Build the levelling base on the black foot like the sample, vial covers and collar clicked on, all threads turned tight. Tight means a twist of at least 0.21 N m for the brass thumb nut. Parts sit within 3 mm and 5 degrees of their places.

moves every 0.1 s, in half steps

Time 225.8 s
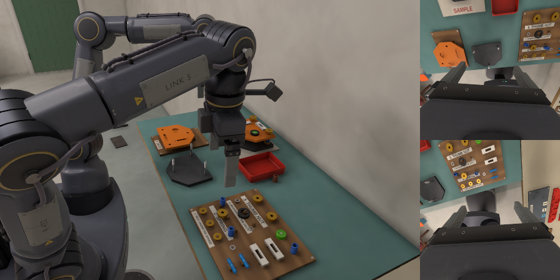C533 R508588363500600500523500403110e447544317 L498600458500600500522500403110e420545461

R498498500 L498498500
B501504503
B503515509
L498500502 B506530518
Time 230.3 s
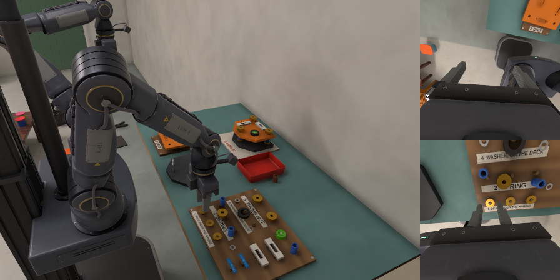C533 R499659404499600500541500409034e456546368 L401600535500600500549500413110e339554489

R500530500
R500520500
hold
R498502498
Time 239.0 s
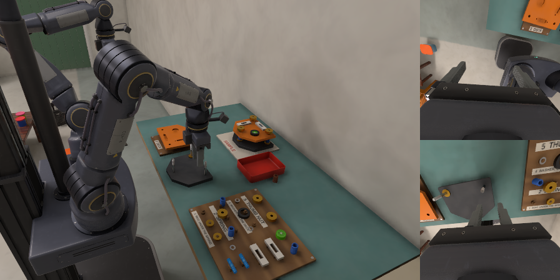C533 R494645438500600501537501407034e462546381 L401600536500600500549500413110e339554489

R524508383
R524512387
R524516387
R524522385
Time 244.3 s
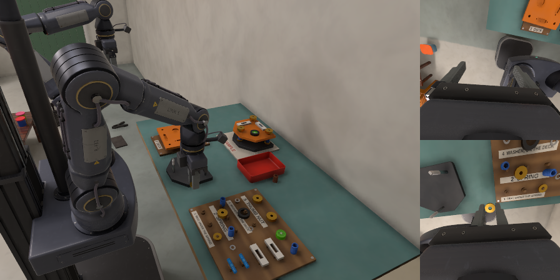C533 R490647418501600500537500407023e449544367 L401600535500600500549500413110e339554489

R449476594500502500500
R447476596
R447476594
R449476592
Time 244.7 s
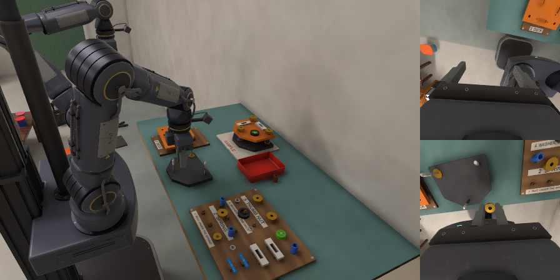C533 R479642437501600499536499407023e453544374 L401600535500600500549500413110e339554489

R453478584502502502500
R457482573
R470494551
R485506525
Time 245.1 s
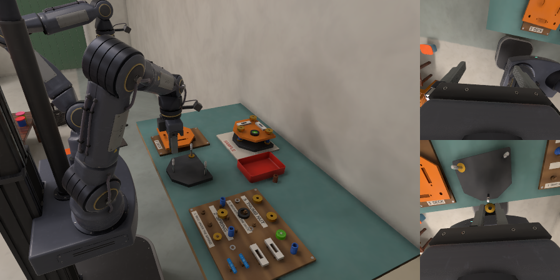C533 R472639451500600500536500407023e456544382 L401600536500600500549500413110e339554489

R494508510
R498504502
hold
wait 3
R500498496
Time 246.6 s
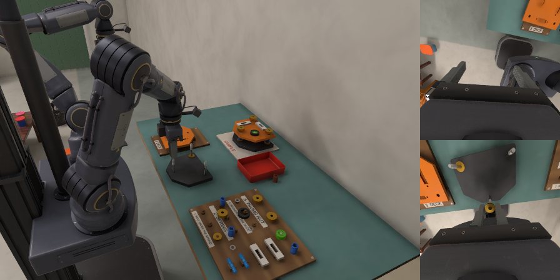C533 R471646451500600500536500407023e459545386 L401600536500600500549500413110e339554489

R500534498
R500526498
R498524498
R498530498
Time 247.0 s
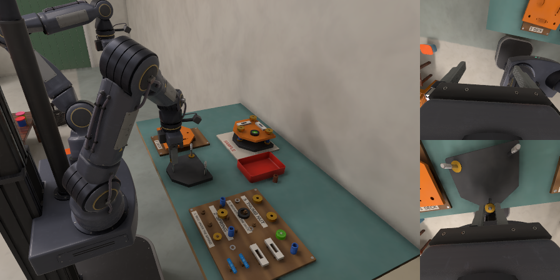C533 R471652451500600500536500407023e462546389 L401600536500600500549500413110e339554489

R498536498
R500538498
R500540500
R500540500
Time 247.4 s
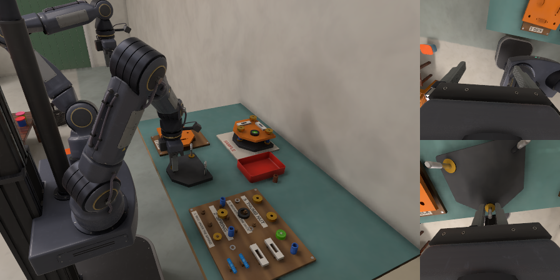C533 R471660451500600500536500407023e465548394 L401600536500600500549500413110e339554489

R500532498
R498522498
hold
R500502498500500500510
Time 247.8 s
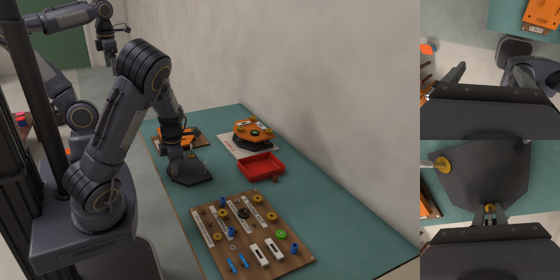C533 R471664451500600500536500407023e467549397 L401600536500600500549500413110e339554489

R500498498500500500508
hold
hold
hold
hold
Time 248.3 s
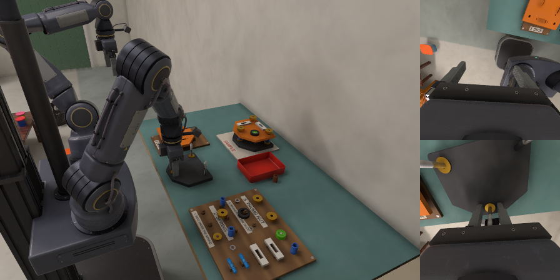C533 R471664451500600500536500407033e467549397 L401600536500600500549500413110e339554489

hold
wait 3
R500488498
R500472498
R500450500
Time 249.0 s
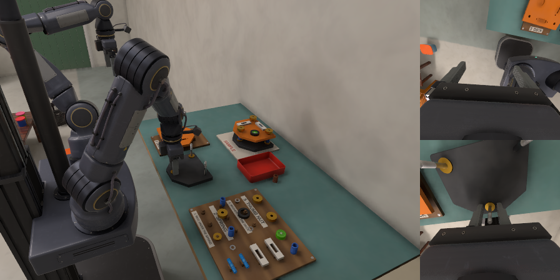C533 R471662451500600500535500407031e466548395 L401600536500600500549500413110e339554489

R500430500
R500420496
R504422486
R522450457
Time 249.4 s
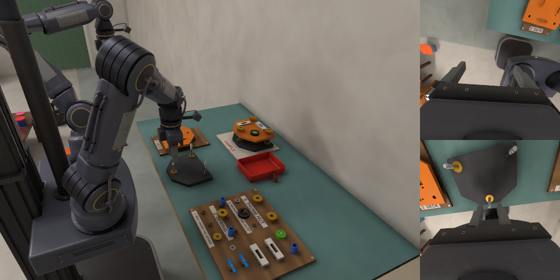C533 R472647450500600500536500407031e460545386 L401600536500600500549500413110e339554489

R539482423500500500503
R549502404
R554504398
R554506400
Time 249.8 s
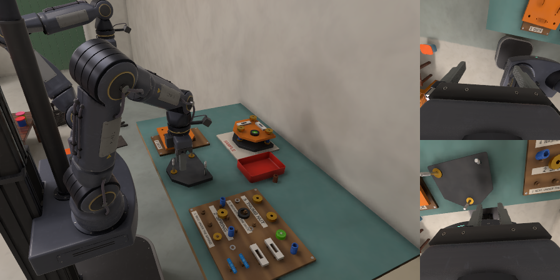C533 R481645433500600501536501407034e453544373 L401600535500600500549500413110e339554489

R554508398
R552512400
R552516402
R552518402
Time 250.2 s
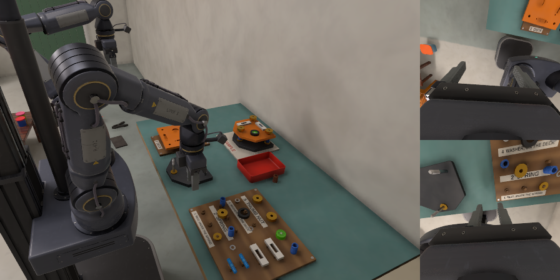C533 R492647413500600501536501407034e448544366 L401600535500600500549500413110e339554489

R554518400
R554518402
R551518404
R549518408
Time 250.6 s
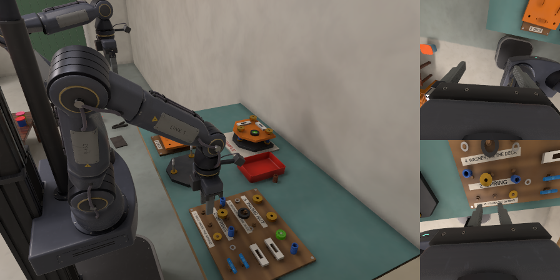C533 R503651393500600501536501407034e448545364 L401600535500600500549500413110e339554489

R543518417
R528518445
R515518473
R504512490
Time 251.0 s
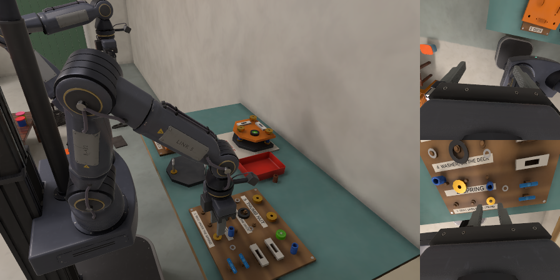C533 R509655380500600501536501407034e452546364 L401600535500600500549500413110e339554489

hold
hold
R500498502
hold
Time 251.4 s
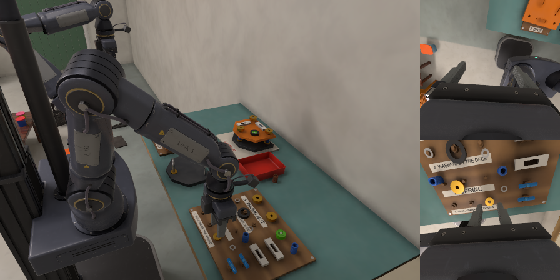C533 R509656380500600500536500407034e452546364 L401600535500600500549500413110e339554489

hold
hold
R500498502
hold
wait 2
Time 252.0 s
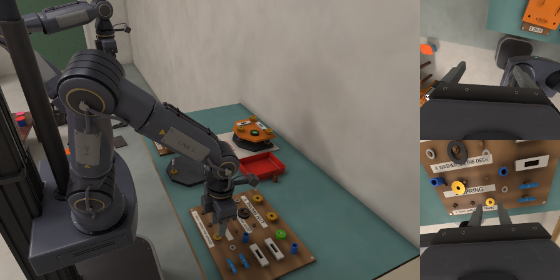C533 R509656380500600500536500407034e452546364 L401600535500600500549500413110e339554489

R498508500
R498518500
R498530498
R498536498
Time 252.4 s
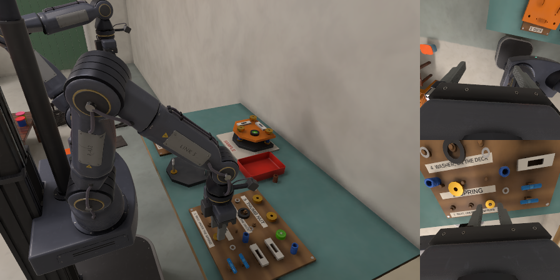C533 R509660380500600500536500407034e455547365 L401600535500600500549500413110e339554489

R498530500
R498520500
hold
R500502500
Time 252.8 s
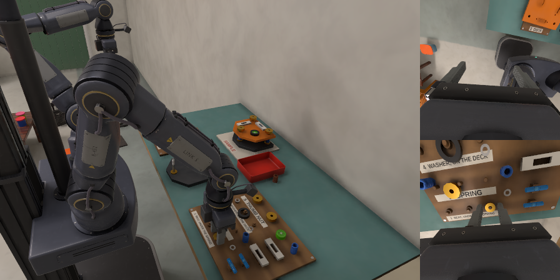C533 R509664380500600500536500407034e458548365 L401600535500600500549500413110e339554489

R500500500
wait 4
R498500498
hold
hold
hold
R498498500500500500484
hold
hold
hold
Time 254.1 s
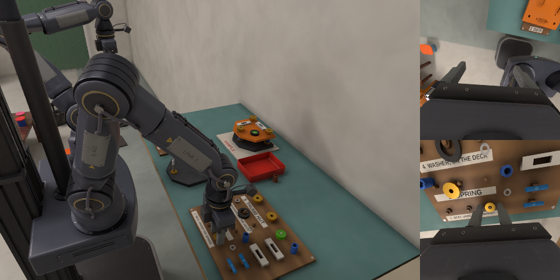C533 R509664380500600500536500407027e458548365 L401600535500600500549500413110e339554489

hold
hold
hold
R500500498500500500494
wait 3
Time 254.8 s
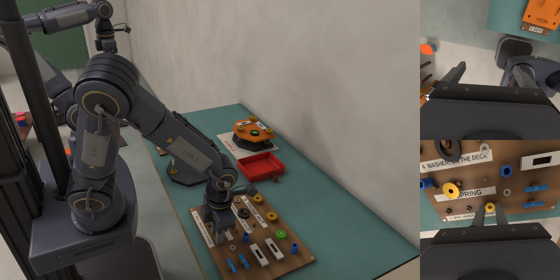C533 R509664380500600500536500407023e458548365 L401600535500600500549500413110e339554489

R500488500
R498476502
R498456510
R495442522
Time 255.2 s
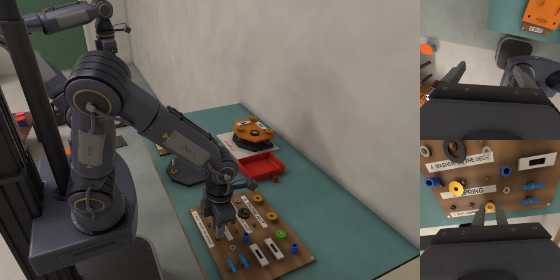C533 R509658381500600500536500407023e455547365 L401600535500600500549500413110e339554489

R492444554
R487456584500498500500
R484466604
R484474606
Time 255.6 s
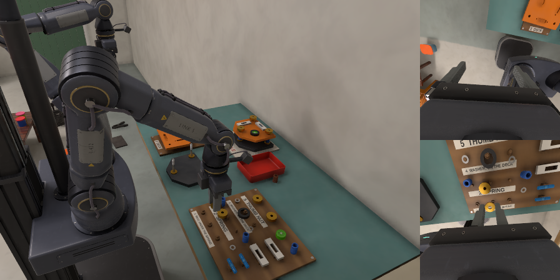C533 R506649398500600500536500407023e451545366 L401600535500600500549500413110e339554489

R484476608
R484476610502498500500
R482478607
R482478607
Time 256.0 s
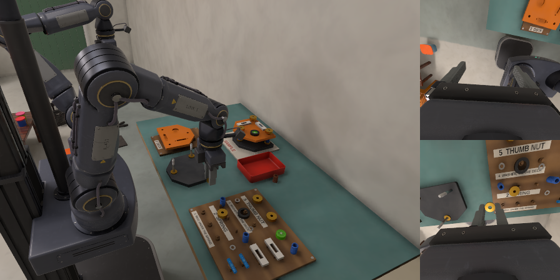C533 R503644421500600500537500407023e456545371 L401600535500600500549500413110e339554489

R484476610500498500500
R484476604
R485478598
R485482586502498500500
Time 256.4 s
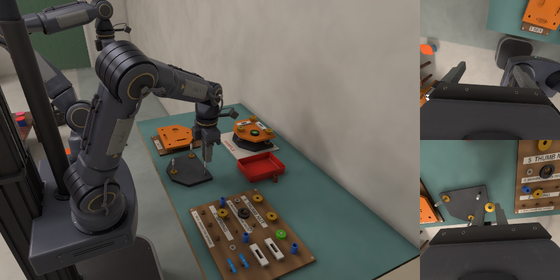C533 R500640442500600499538499407023e462547381 L401600536500600500549500413110e339554489

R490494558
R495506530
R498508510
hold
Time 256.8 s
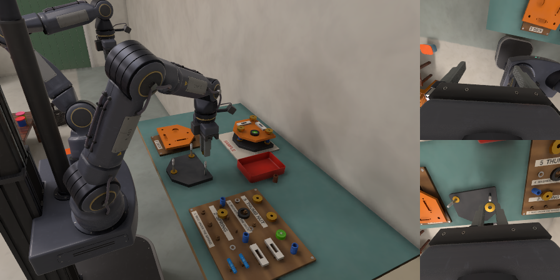C533 R499641448500600500539500408023e465548386 L401600536500600500549500413110e339554489

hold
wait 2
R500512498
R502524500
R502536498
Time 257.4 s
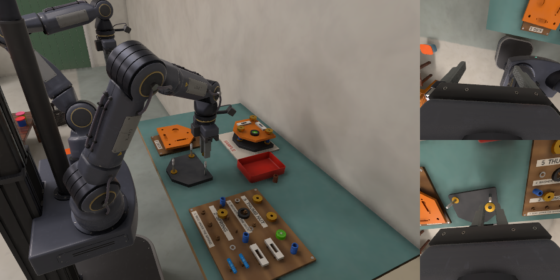C533 R499643448500600500539500408023e466548387 L401600536500600500549500413110e339554489

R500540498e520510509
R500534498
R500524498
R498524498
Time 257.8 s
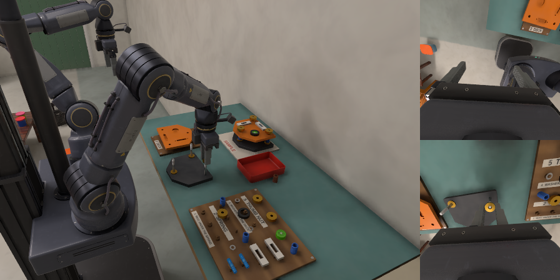C533 R500650448500600500539500408023e469550389 L401600536500600500549500413110e339554489

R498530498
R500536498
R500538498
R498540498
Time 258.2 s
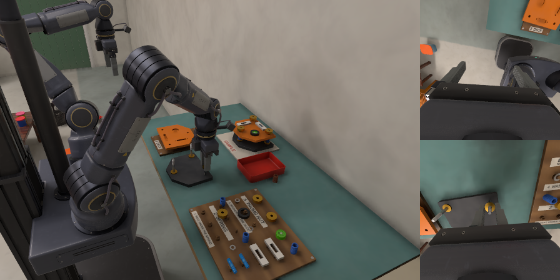C533 R500657448500600500539500408023e472551392 L401600536500600500549500413110e339554489

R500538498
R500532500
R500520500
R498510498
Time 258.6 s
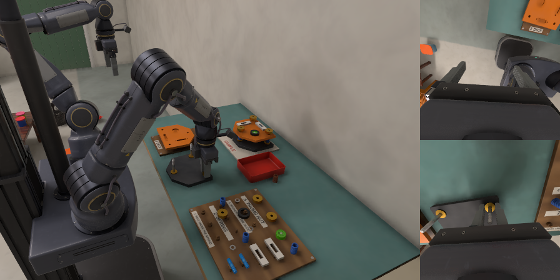C533 R500664448500600500539500408023e475554395 L401600536500600500549500413110e339554489

R498502498500500500510
R498498498500500500508
hold
hold
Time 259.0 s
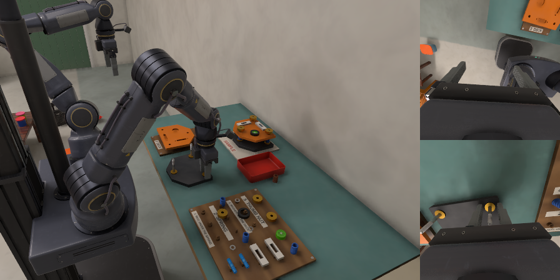C533 R500664448500600500539500408033e475554395 L401600536500600500549500413110e339554489

hold
hold
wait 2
R500488498
R500474498
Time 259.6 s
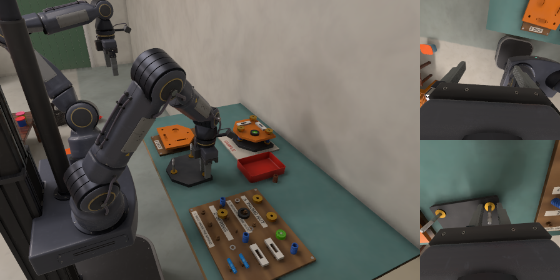C533 R500663448500600500539500408031e474553395 L401600536500600500549500413110e339554489

R500450500
R498432500
R498420498
R500426490500498500500
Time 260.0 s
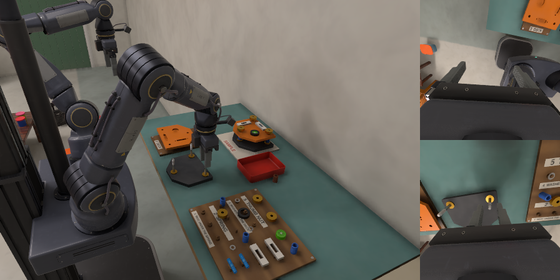C533 R500649448500600500539500408031e469550390 L401600536500600500549500413110e339554489

R513450464500486500500
R526484433500472500497
R535506413500464500500
R535518409500462500500
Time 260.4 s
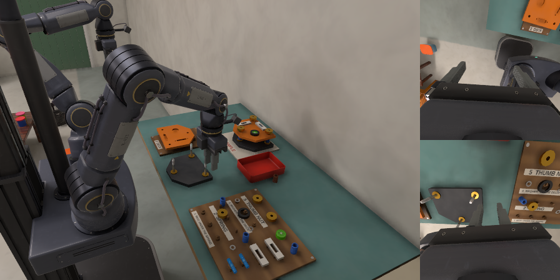C533 R505646435500600501556501417031e466548381 L401600535500600500549500413110e339554489

R535526411498462500500
R535530411498464500500
R533528417500466498500
R527526427500470498500
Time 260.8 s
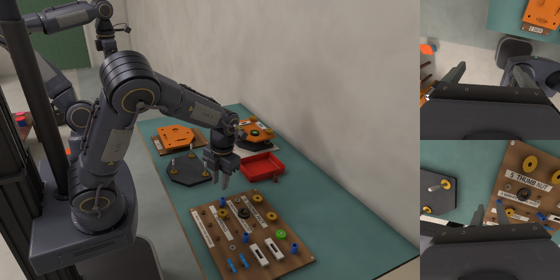C533 R512652417500600501575500434028e465549373 L401600535500600500549500413110e339554489

R518524451500478500500
R509522476
R504514492500496500500
hold
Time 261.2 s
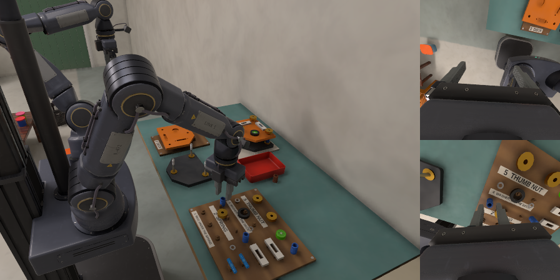C533 R514656413500600501579501439028e467550372 L401600535500600500549500413110e339554489

hold
R498500500
hold
R498506500
R498514500
R498524500
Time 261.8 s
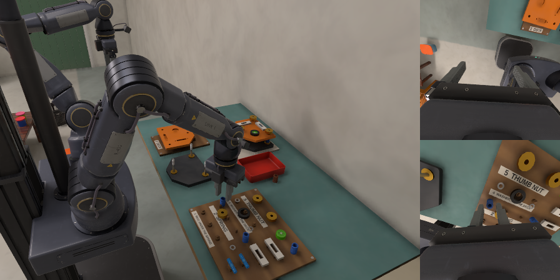C533 R514657413500600501580500439028e467550372 L401600535500600500549500413110e339554489

R498528500
R498524500
R498514500
R498506498
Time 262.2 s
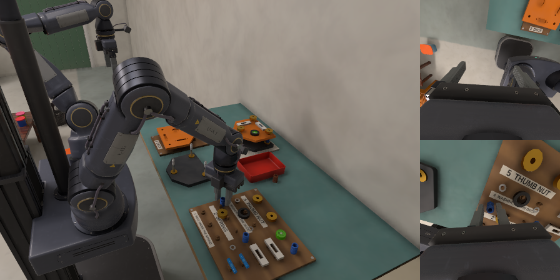C533 R514662413500600501580501439028e470552373 L401600535500600500549500413110e339554489

hold
hold
R500498500
R500498500500500500486
hold
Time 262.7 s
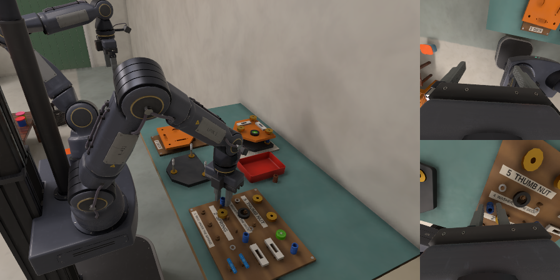C533 R514663413500600501580500439028e470552373 L401600535500600500549500413110e339554489

hold
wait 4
R498500500500500500497
hold
hold
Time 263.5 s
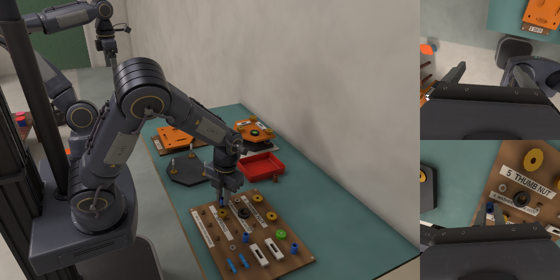C533 R514662413500600501580500439016e470552373 L401600535500600500549500413110e339554489

R500488498
R498474500
R498452504
R492436514
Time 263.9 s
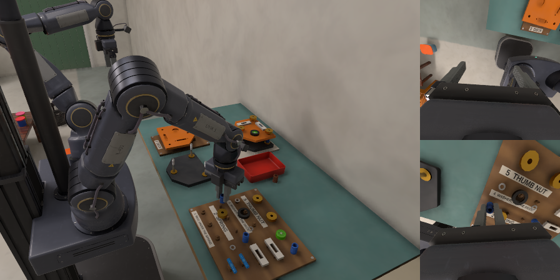C533 R514658413500600500580500439016e468551372 L401600535500600500549500413110e339554489

R481430539
R468440567500502500500
R461454589
R456462599
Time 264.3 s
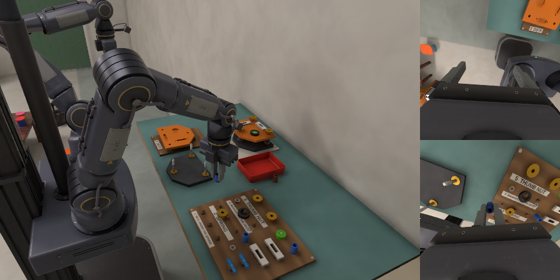C533 R508645425500600501579500439016e463548374 L401600535500600500549500413110e339554489

R452470602
R450476604500502500500
R452482602
R452484604e524510557
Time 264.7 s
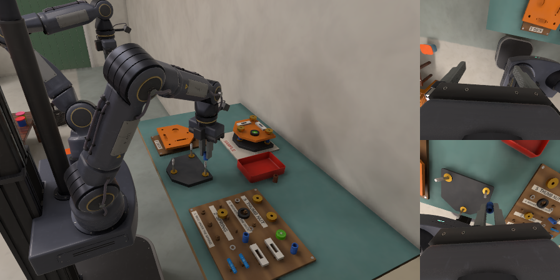C533 R499640447500600500578500438016e466548384 L401600536500600500549500413110e339554489

R452486602500502500500
R454488600
R455488596
R461490585
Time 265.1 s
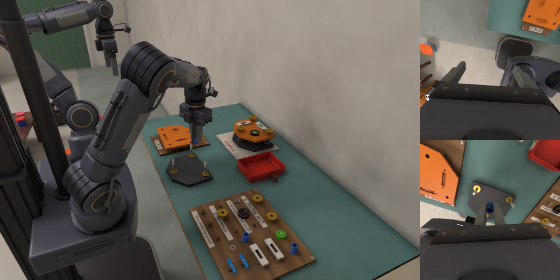C533 R490638467500600499578499437016e470551397 L401600536500600500549500413110e339554489

R472500559502502500500
R485508531
R494508510
hold
